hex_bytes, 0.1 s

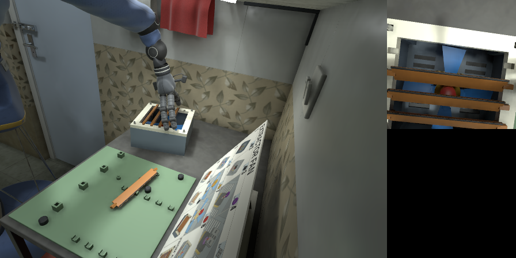R -31 405 799, 33 94 -4, -8 -2 -100, 152, tips 0 -115 160, 15 114 163, -15 113 163. Base. Camera 521, 6 50 86, 99 -11 0

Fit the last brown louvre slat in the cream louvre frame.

8068147DB800800800000800800800800800800800800800800800800
